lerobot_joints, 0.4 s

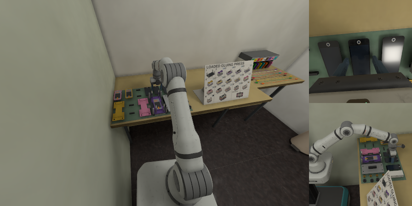R joints -4 50 65 0 65 -2, 741 46 874, 0 0 -100, 10 -99 0, 67. Torso joints 423. Camera 4 142 1456, 69 -7 -72, -10 -99 0
{"j1.pos": -3.9, "j2.pos": 50.1, "j3.pos": 65.0, "j4.pos": -0.2, "j5.pos": 64.9, "j6.pos": -1.8, "grip.pos": 61, "t1.pos": 422.9}

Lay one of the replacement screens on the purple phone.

{"j1.pos": -3.9, "j2.pos": 50.1, "j3.pos": 64.9, "j4.pos": -0.2, "j5.pos": 65.0, "j6.pos": -1.3, "grip.pos": 45, "t1.pos": 422.9}
